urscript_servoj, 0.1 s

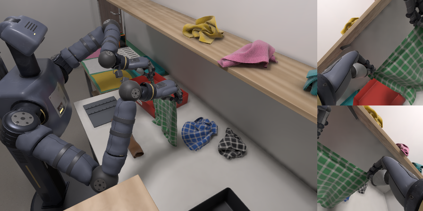R joints 61 24 -25 111 42 -82 14, 612 -104 1096, 49 19 -85, 72 45 52, 0, tips 17 47 122, 17 58 126, 5 50 123, -13 48 121, -27 50 109. L joints 118 27 -96 122 50 -104 98, 531 90 1086, 48 19 -86, -84 -17 -51, 0, tips 13 -43 125, 24 -46 124, 6 -50 126, -10 -43 56, -22 -42 51. Torso joints 586. Base. Camera 488 -759 1588, 7 78 -62, 100 -8 1
servoj([1.0727, 0.4270, -0.4366, 1.9327, 0.7269, -1.4301, 0.2483]) # right
rq_move(255) # right
set_thumb([0.017, 0.047, 0.122]) # right
set_index([0.017, 0.058, 0.126]) # right
set_middle([0.005, 0.050, 0.123]) # right
set_ring([-0.013, 0.048, 0.121]) # right
set_little([-0.027, 0.050, 0.109]) # right
servoj([2.0658, 0.4796, -1.6711, 2.1309, 0.8730, -1.8082, 1.7133]) # left
rq_move(255) # left
set_thumb([0.013, -0.043, 0.125]) # left
set_index([0.024, -0.046, 0.124]) # left
set_middle([0.006, -0.050, 0.126]) # left
set_ring([-0.010, -0.043, 0.056]) # left
set_little([-0.022, -0.042, 0.051]) # left
set_torso([0.586])
set_base([0.000, 0.000, 0.0000])

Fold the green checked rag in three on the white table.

servoj([1.0340, 0.4498, -0.4311, 1.9712, 0.7398, -1.4481, 0.2591]) # right
set_thumb([0.019, 0.072, 0.108]) # right
set_index([0.020, 0.036, 0.117]) # right
set_middle([0.004, 0.045, 0.121]) # right
set_ring([-0.013, 0.049, 0.122]) # right
set_little([-0.027, 0.051, 0.109]) # right
servoj([2.1035, 0.4584, -1.7241, 2.1660, 0.9198, -1.7973, 1.7895]) # left
set_thumb([0.020, -0.082, 0.106]) # left
set_index([0.017, -0.030, 0.116]) # left
set_middle([0.004, -0.032, 0.114]) # left
set_ring([-0.011, -0.043, 0.056]) # left
set_little([-0.021, -0.042, 0.050]) # left
set_base([0.000, 0.000, -0.0002])
